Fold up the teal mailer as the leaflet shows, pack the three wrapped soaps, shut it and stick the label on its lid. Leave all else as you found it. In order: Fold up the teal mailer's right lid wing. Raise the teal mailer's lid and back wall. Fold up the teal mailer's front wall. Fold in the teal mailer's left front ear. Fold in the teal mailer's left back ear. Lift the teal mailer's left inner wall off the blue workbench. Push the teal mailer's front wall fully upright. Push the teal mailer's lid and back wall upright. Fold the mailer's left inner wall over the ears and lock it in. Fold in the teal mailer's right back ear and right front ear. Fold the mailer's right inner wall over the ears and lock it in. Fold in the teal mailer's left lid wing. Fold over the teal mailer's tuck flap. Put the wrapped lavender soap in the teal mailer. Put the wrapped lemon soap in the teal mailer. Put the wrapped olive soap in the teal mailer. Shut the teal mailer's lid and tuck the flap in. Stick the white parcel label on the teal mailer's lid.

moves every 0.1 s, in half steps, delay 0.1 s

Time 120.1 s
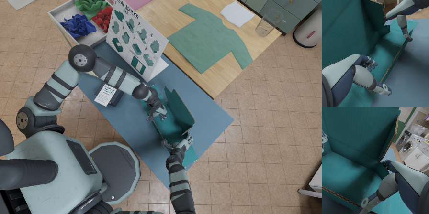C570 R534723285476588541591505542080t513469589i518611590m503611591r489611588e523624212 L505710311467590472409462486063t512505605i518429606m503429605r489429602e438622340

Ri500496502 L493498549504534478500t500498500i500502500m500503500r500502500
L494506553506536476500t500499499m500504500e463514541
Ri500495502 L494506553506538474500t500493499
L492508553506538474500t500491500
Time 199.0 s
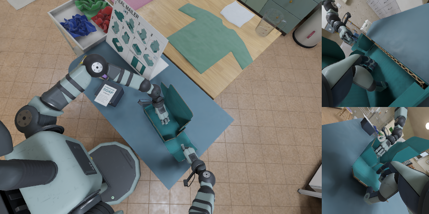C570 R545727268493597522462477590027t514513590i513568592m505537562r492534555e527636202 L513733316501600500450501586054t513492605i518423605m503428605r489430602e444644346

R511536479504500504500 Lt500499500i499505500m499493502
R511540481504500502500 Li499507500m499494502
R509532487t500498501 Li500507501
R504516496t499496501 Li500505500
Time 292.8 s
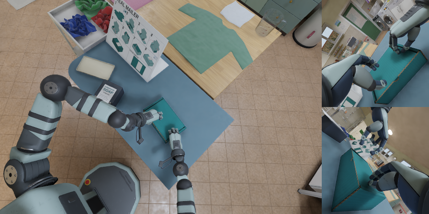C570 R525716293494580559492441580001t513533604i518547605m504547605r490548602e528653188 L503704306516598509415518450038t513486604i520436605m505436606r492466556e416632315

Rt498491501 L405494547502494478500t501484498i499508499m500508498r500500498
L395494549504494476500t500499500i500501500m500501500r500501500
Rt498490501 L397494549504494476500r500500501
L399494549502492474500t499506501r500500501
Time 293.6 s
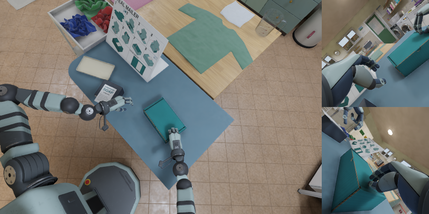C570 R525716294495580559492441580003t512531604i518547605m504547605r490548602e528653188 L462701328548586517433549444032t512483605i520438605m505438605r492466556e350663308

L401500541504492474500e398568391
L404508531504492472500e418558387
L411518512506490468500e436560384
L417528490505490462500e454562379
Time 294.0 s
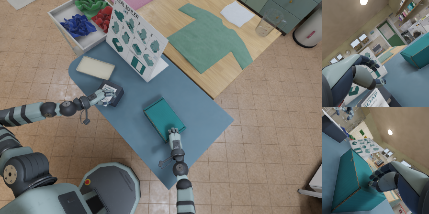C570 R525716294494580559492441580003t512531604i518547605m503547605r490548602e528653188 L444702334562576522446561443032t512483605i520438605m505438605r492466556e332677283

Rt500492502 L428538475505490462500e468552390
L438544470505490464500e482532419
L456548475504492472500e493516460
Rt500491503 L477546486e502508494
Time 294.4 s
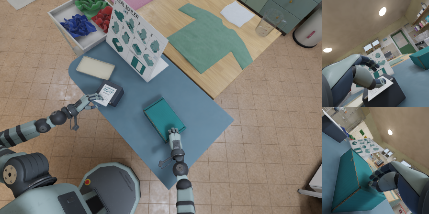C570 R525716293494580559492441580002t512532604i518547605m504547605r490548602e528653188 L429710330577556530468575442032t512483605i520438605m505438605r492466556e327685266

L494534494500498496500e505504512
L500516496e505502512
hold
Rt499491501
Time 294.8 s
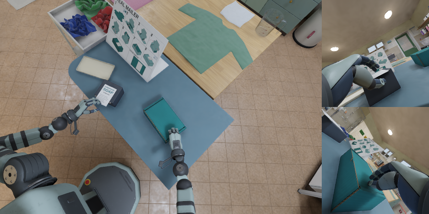C570 R525715293494580559492441580002t513532605i518547605m503547605r490548602e528653188 L428716329579553531472576442032t512483605i520438605m505438605r492466556e328685267

hold
hold
hold
L502496498
hold
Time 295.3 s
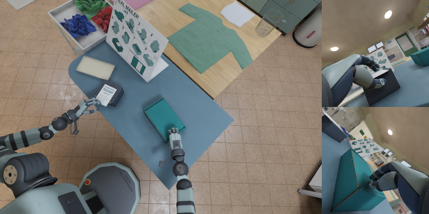C570 R525716293494580559492441580002t513532605i518547605m503547605r490548602e528653188 L428715329579553531472576442032t512483605i520438605m505438605r492466556e328685267

Rt499491501
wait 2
R500506496t499491502 L501502512
L502508524502500500500
L508508530
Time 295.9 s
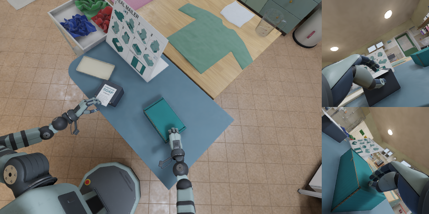C570 R525716294494580559492441580003t513531604i518547605m503547605r490548602e528653188 L428716332579553532472577442032t512483605i520438605m505438605r492466556e328686269

L512504525
L509502515
hold
Rt499492502
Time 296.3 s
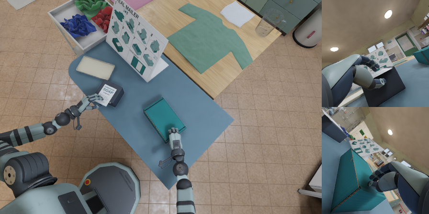C570 R525716294494581559492441580003t513531604i518547605m504547605r490548602e528653188 L430717336579553532472577443032t512483605i520438605m505438605r492466556e330687272

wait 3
Rt499492501 L500498496
hold
hold
Rt499493502
hold
hold
Lt500495500i500503500m500504500
L502498498t500494500i500505500m500505500
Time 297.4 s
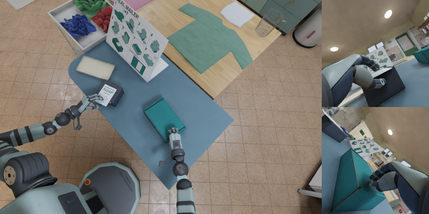C570 R525716293494581559492441580002t513532604i518547605m504547605r490548602e528653188 L430717335579553532472577443032t512483605i520438605m505438605r492466556e330687272

L502496498t500494500m500505500
Lt500495500i500505500m500505500
L500494500t500496500i500505500m500505500
Lt500496500i500505500m500505500
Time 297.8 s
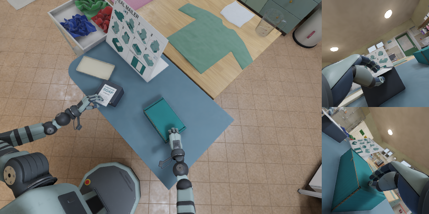C570 R525716293494581559492441580002t513532604i518547605m503547605r490548602e528653188 L430716335579553532472577443018t513475605i520445605m505445605r492466556e330687272

L500496498t500495500i500505500m500505500
L500496498t500495500i500505500m500505500
L500494500t500495500i500505500m500505500
Lt500495500i500505500m500506500
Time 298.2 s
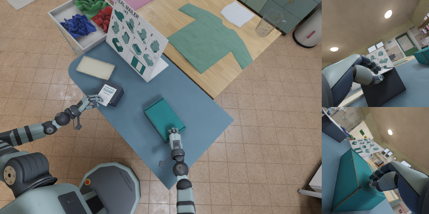C570 R525716293494581559492441580002t513532604i518547605m503547605r490548602e528653188 L430716336579553532472577443008t513471605i520450605m505451605r492466556e330686273

Lt500495500i500505500m500506500
Lt500497500i500505500m500501500
Lt500496498i500502499m499503498
L502500498t501490496i499503498m499506496r500500498
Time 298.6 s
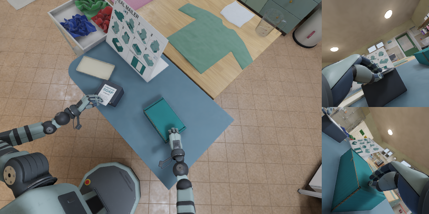C570 R525716293494581559492441580002t513532604i518547605m504547605r490548602e528653188 L430715336579553532472577443001t513468605i520456606m506453607r492466556e330686273

Lt502484493i498505497m499510495
Lt502484493i498506497m499511494r500500497
Lt502486494
Lr500500498
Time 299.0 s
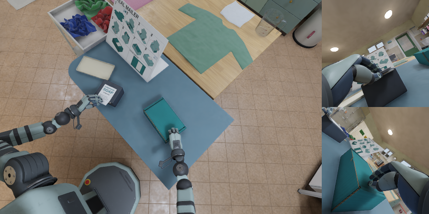C570 R525716293494581559492441580002t513532604i518547605m503547605r490548602e528653188 L430715336579552532472577443000t513465604i519456604m505453606r492466553e330686273

Lt502487495r500500498
Lr500500498
Lr500500498
L498500498
L500488500r500499498
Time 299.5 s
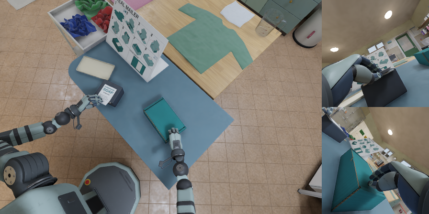C570 R525716293494581559492441580002t513532604i518547605m503547605r490548602e528653188 L430715336579552532472577443000t512465604i519457604m504453606r492466550e330686273

Rt498492501 L500472502
L502460504
L502456506t501487495m500509496r500499498
L505452508e496482506
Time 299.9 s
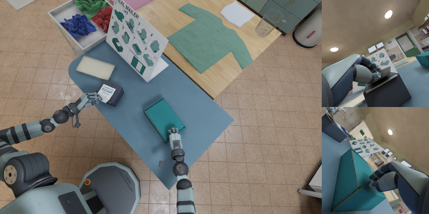C570 R525716293494581559492441580003t512531604i518547605m503547605r490548602e528653188 L431707337579553532472577443000t513464604i519456605m504456605r492465548e329682274

L509448511e499484508
L509442513
Rt499493502 L509440513
L517442509
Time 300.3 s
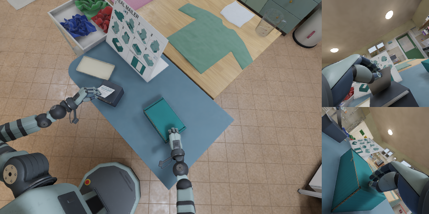C570 R525716293494581559492441580003t512531604i518547605m503547605r490548602e528653188 L432697340579553532472577443000t513464604i519456605m504456605r492464547e328678276

Rt499494502 L530448502500504500500
L553464488500508500500
L576482473500512500500
L590494466500516500500
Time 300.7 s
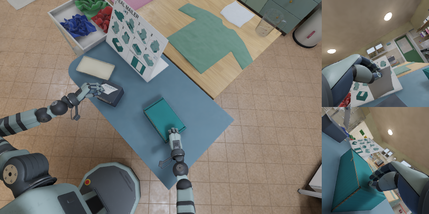C570 R525716293494581559492441580002t512532604i518547605m504547605r490548602e528653188 L443689338580553527469577444000t513464604i519456605m504456605r492464547e332676285

L592496464502516500500t500488495i499507497m500507496r500499500
L592496464502516500500
Rt499493501 L592496464500516500500
L590494464500516500500
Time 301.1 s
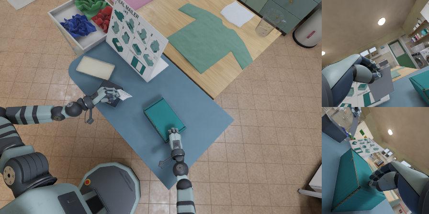C570 R525716293494581559492441580002t513532604i518547605m503547605r490548602e528653188 L466689330583553516461577449000t513464604i519456605m504456605r492464547e346669304

L590494466500514502500e628404589
L590496466500514502500
L592500462500516500500
L592502462502516500500
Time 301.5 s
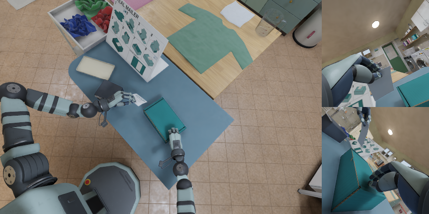C570 R525716293494581559492441580002t513532604i518547605m503547605r490548602e528653188 L482688324584553508456576453000t513464604i519456605m504456605r492464547e373652320

L594502463502514500500
L592504464500514500500t499488495
L590508466500516500500
L586510468500514500500
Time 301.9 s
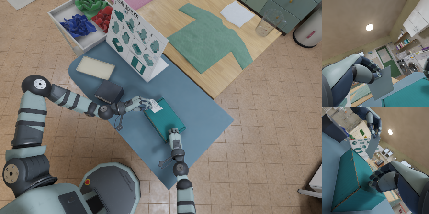C570 R525716293494581559492441580002t513532604i518547605m503547605r490548602e528653188 L502690317585553498451576458000t512464604i519456605m504456605r492464547e396648322

L580512470500512500500
L570514473500512502500
L561514478502510502500
L537506485502506500500
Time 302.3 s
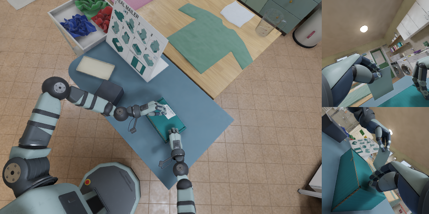C570 R525716293494581559492441580002t513532604i518547605m503547605r490548602e528653188 L519693310584554491447576463000t512464604i519456605m504456605r492464547e411649320

L512502493
Rt498493502
hold
hold
